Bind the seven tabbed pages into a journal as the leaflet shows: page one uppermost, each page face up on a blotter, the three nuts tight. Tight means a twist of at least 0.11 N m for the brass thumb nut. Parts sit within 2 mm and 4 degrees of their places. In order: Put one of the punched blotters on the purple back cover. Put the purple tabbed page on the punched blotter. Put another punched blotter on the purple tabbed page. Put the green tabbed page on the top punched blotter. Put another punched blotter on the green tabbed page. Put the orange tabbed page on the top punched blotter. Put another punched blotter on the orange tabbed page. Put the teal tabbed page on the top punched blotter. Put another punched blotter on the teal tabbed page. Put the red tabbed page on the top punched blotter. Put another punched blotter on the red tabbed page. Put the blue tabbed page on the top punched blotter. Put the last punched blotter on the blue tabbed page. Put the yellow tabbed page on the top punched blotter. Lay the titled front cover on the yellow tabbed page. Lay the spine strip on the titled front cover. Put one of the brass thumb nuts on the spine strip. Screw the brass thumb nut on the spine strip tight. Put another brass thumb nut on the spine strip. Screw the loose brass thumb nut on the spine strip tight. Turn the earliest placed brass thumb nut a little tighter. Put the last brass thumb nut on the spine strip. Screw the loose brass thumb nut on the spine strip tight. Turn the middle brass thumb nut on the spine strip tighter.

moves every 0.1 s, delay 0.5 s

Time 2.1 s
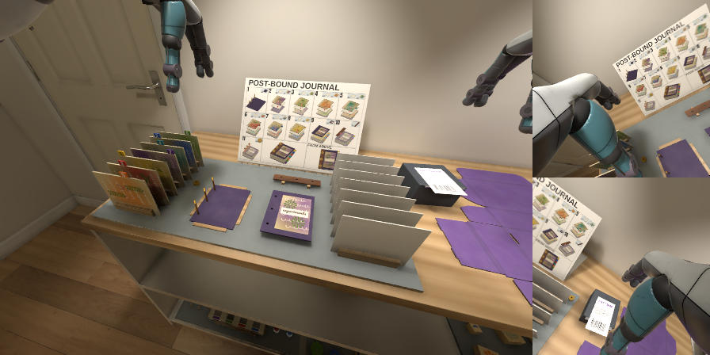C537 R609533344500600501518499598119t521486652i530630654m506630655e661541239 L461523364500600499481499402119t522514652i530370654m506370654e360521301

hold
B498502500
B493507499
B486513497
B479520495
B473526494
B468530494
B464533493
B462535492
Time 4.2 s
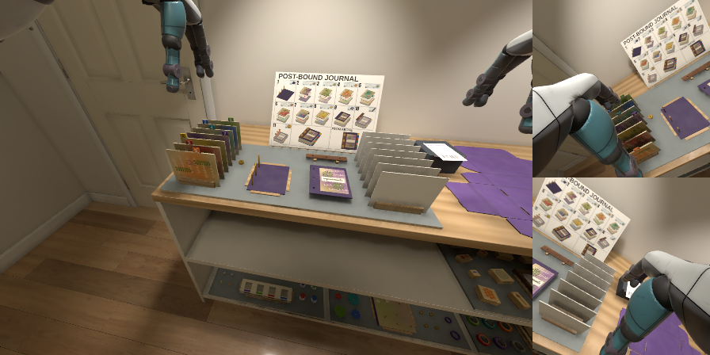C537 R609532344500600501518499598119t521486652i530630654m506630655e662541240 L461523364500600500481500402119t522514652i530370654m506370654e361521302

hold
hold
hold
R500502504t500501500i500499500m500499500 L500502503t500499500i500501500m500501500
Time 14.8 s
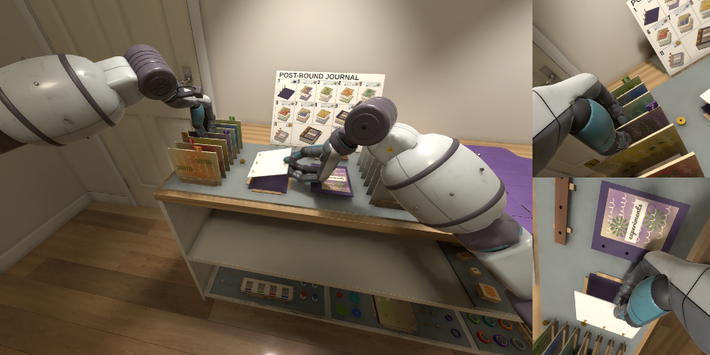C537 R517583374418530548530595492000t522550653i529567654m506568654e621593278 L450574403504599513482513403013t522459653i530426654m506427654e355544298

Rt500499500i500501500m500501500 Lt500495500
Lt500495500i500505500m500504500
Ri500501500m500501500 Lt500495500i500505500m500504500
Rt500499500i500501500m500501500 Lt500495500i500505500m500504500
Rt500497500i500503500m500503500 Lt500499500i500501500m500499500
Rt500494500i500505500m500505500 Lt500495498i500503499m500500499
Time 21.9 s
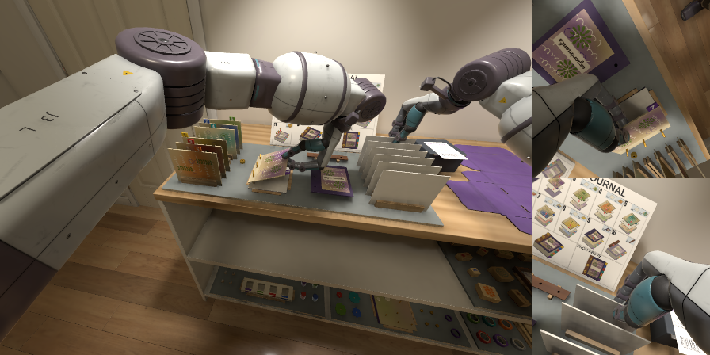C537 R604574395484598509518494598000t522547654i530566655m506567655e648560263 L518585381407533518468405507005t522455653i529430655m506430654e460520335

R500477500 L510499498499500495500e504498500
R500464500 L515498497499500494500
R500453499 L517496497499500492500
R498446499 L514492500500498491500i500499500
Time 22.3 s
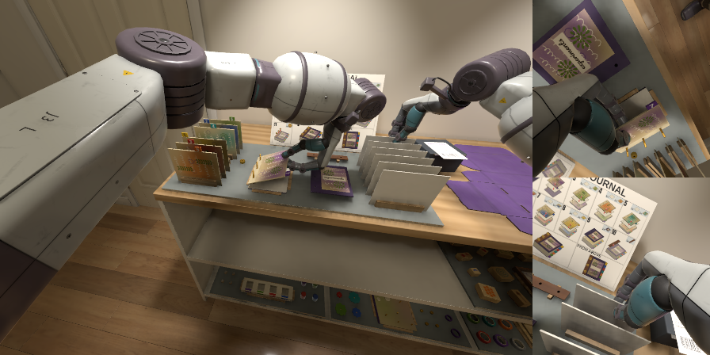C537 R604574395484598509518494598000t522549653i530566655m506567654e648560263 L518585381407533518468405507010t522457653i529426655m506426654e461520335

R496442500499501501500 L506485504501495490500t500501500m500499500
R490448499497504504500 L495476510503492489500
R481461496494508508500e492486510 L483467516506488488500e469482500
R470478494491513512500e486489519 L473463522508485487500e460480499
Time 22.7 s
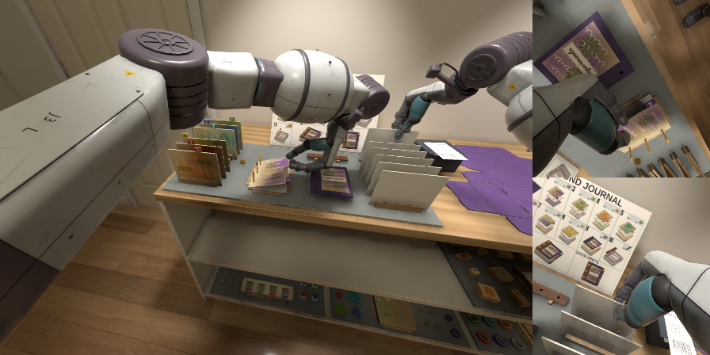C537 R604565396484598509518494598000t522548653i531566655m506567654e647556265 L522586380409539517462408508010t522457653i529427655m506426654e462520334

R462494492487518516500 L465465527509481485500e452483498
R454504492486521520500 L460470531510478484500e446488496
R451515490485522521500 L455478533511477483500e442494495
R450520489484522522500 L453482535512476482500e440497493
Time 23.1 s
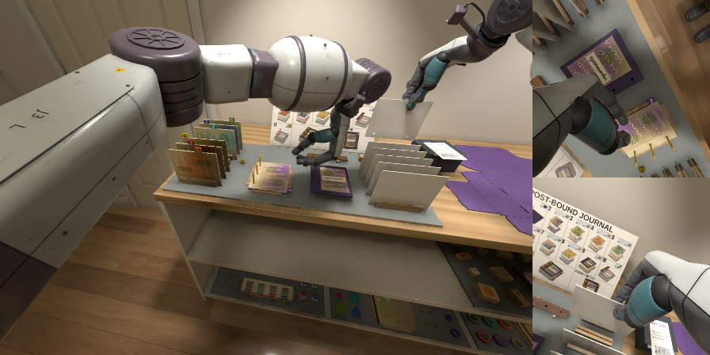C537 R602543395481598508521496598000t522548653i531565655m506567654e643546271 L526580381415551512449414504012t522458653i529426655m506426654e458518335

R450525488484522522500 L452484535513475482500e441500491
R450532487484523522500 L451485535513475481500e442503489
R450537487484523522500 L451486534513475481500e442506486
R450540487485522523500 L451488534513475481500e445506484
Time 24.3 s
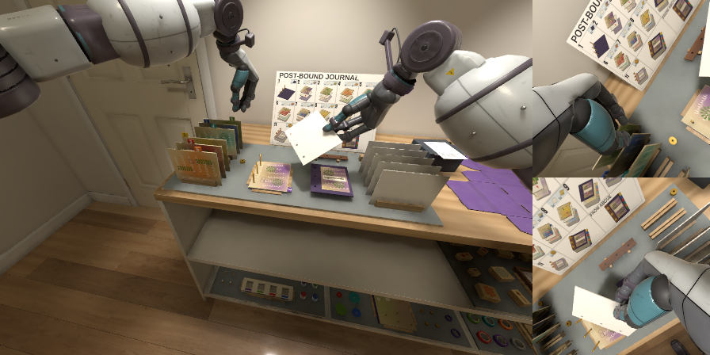C537 R542562381414550511551580532000t522548653i531566655m506567655e630569282 L475556420477597491452481415012t522458653i529426655m506425654e394514323

R493506497498503504500
R499501500
L500501500
R500501500
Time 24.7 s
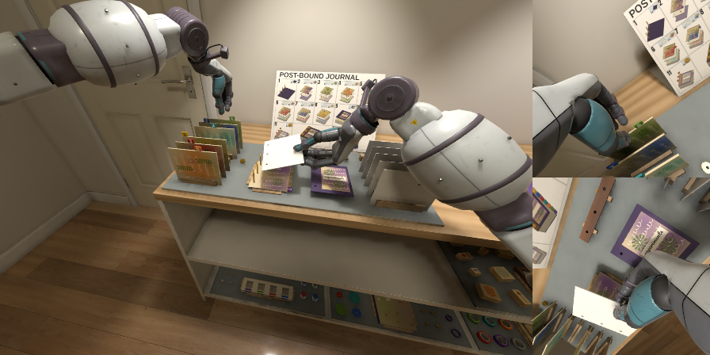C537 R523576376409528530530595503000t522549653i531566655m506567654e625586278 L460562431499600501477501403012t522458653i529426655m506425654e380521317

hold
hold
R500500500
R500501500
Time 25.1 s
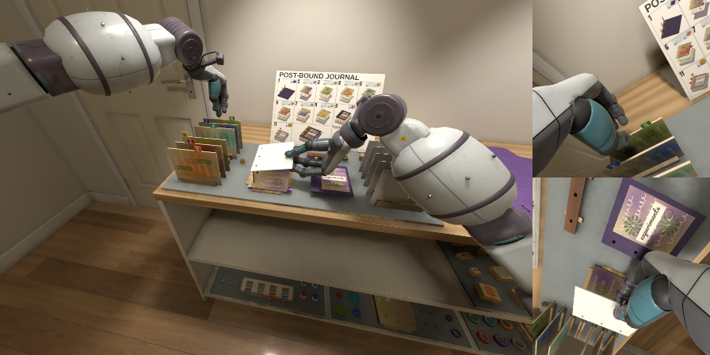C537 R518579375409523535523597497000t522549653i531566655m506567654e624591277 L458564433502600505482505402012t522458653i529426655m506425654e377523316

hold
Rt503512496
hold
R499500500499500499500
R495500501497503496500 L500502500
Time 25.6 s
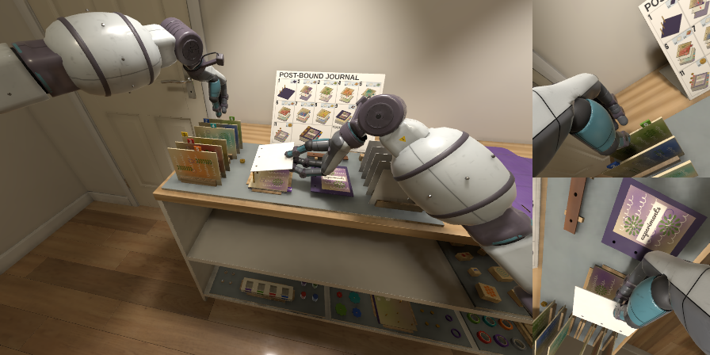C537 R518579375409523534523597497000t522549653i531566655m506567654e624591277 L458565433502600505482505402012t522458653i529426655m506425654e377523316

R491500502496505493500 L500504500
R491502501497504494500 L500508500
R495505501 L500510500
R500506500 L500513500
R501504500 L501514500e499503500
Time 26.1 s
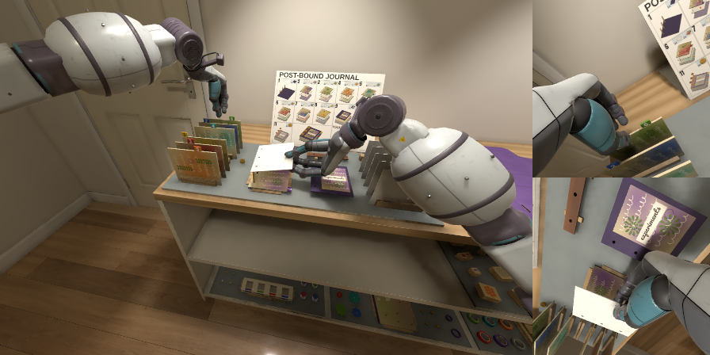C537 R518579375409523534524597497000t522549653i531566655m506567654e623591277 L458565433502600505482505402012t522458653i529426655m506425654e377523316

R501503500 L500514500e500503501
R500502501 L500512500e500503501
R500503500 L500509500
R500503499 L500506500
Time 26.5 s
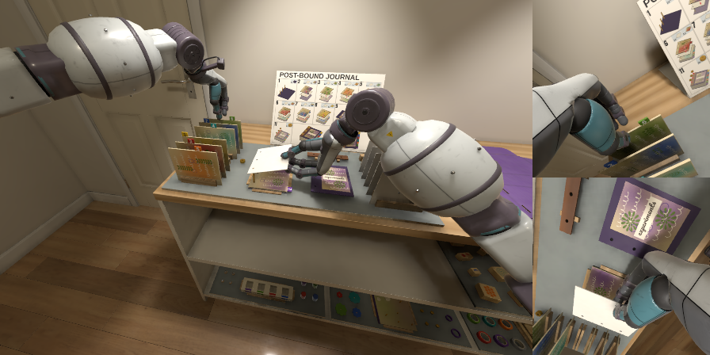C537 R515581375413531538530595491000t522549653i531566655m506567654e621588281 L458568433502600505482505402012t522458653i529426655m506425654e377525316

R500503499
R500504500
hold
hold
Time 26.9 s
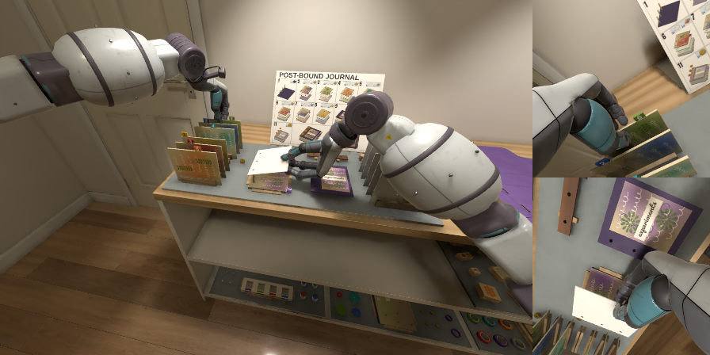C537 R515582375413531538530595491000t522549653i531566655m506567654e621588281 L458573433502600505482505402012t522458653i529426655m506425654e377526316

hold
hold
hold
R500499500
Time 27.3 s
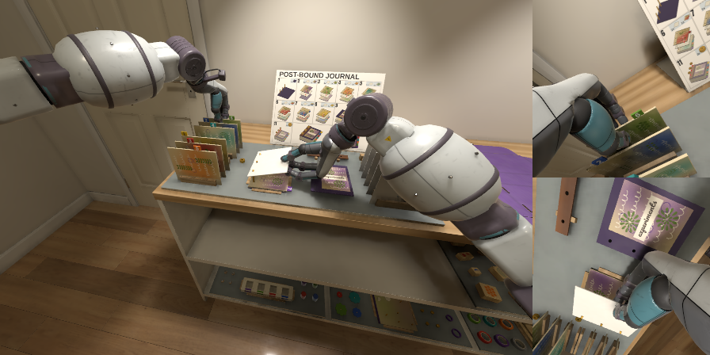C537 R515583375413531538530595491000t522549653i531566655m506567654e621589280 L458574433502600505482505402012t522458653i529426655m506425654e376526316

hold
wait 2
Rt502506498i499495498m500498499 Lt500497500i500504500m500503500
Rt499500500i500499500m500499500 Lt500495500i500506500m500505500
Rt500499500i500501500m500501500
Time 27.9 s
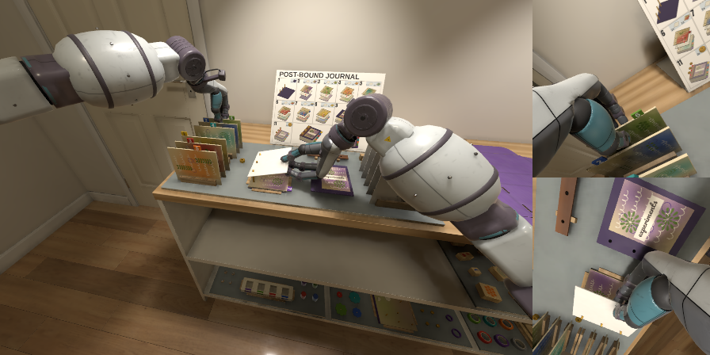C537 R515583375413531538530595491000t522549653i531566655m506567654e621589280 L458574433502600505482505402012t522458653i529426655m506425654e376526316

Lt500496500i500506500m500505500
Rt501500500i500501500m500502500 Lt499496500i500505500m500505500
Rt500499500i500501500m500502500 Lt499498500i500503500m500505500
R501500500t500495500i500506500m500505500 Lt500497499i500503499m500500499
Rt500494500i500509499m500506500 L500501500t501492497i500506497m500500498
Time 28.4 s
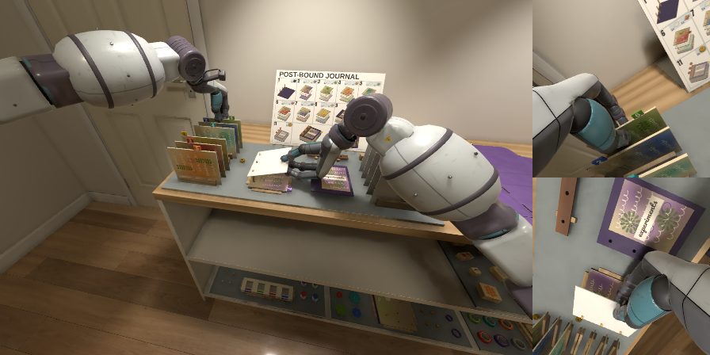C537 R515583375413531538530595491000t522547653i530566655m506567655e621589280 L458574433502600505482505402005t522455653i529430655m506429654e376526316

Ri500506499 Lt501487495i500508496m500502498
Rt500499500i499503500
Ri499500500 Lt501488496i500509497
Lm500503499
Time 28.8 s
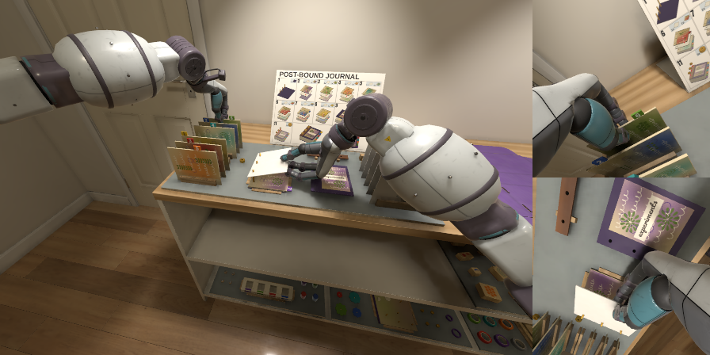C537 R515583375413531538530595491002t522546653i531568655m506569655e621589280 L458574433502600505482505402000t521454654i530433655m506433655e376526316

R501500500500500499500 L500498500
R504500499499500498500 L500495500
R508499498499500497500 L500488500
R513499497499500495500 L500478499
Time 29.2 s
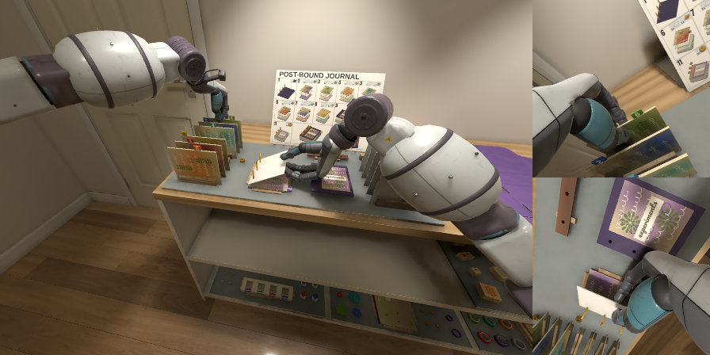C537 R516583375413531538530595491014t522541653i530575655m506575655e621589280 L458574432502600505482505402000t522452653i530433654m506432654e376526316

R517498497499499493500 L500466499e503486500
R521496497499498491500 L500455500499500500500e507480501
R526490498500496489500 L501447500499501500500e509476501
R532484500503493488500 L502445498499501501500
R537474503506488486500 L506448495497503504500
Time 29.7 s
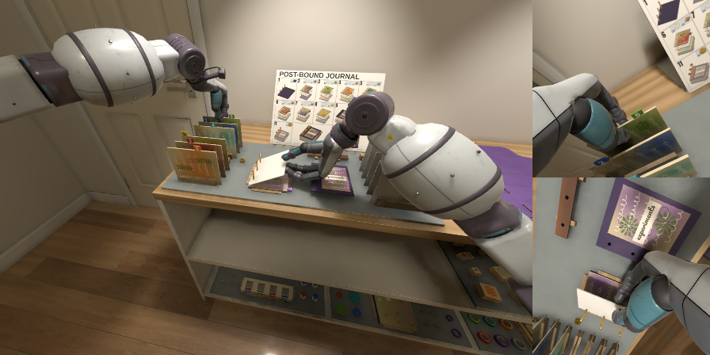C537 R517583375414533538532594491013t522542653i530575654m506575655e622588280 L458572432502600505482505402000t522452653i530434655m506433654e376526315

R541464505508483485500 L513457491495507507500
R545460507510479484500 L522473485492512511500e528478510
R548462508511477483500 L530489479489516516500e535478512
R549467508511476482500 L537499474487520520500e542479514
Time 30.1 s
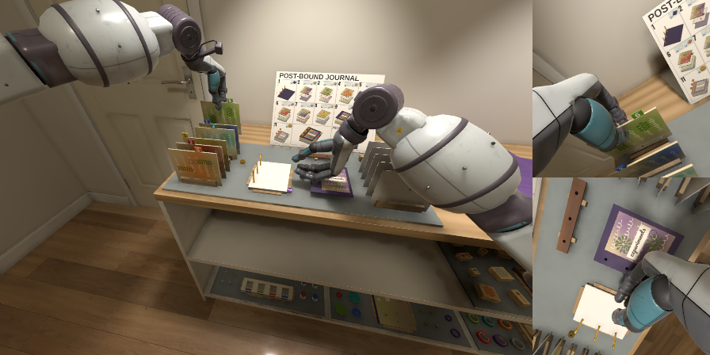C537 R526583374417544535544589491013t522542653i530575654m506575655e626582280 L458556433502600504481504402000t522452653i530434655m506432654e379519316

R550475508512475481500 L540507471486522522500
R551481509513474481500 L541508470485523522500
R552487508513474481500 L542510469484523522500
R553490507513474481500 L542511469484522522500e556491513
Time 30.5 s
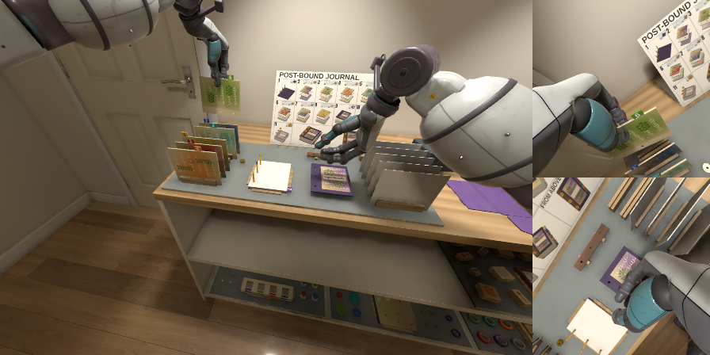C537 R543570375422558522561578513013t522542653i530575654m506575655e632568280 L462538429493600498472496404000t522452653i530434655m506432654e387510319

R553492507514474481500 L542513468485522523500e556491510
R553496506514474481500 L540518468485522522500e554496509
R552502506514474480500 L539526468485522521500e550504508
R549509506513475481500 L537536470486521520500e548512509
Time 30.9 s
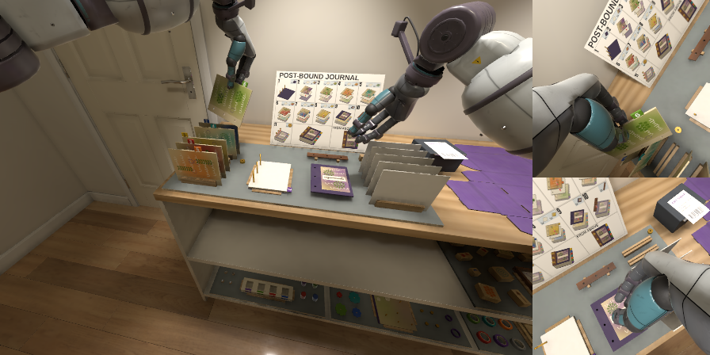C537 R565559378435575507568555549013t522542653i530575654m506575655e639557275 L476539416462592486450467420000t522452653i530434655m506432654e405504325

R545515506512477484500 L535544471487520520500e546513507
R537516504510481487500 L534549471487519520500e549508503
R527513503508486490500 L533552470487519519500e550512503
R515510501505492494500 L531549471488517517500e546517502
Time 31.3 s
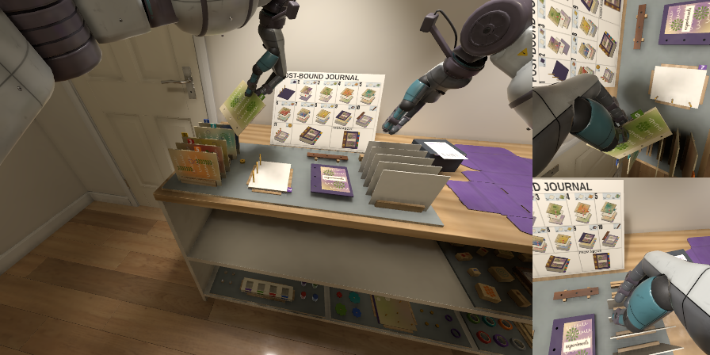C537 R588556381457590501554525581013t522542653i530575654m506575655e646552267 L492543403431571486443436448000t522452653i530434655m506432654e427501329

R506504501 L526543475489515515500
R500501500501499500500 L519533481491512512500
R499500500 L513523487494508508500t502488496
L508513492497505504500
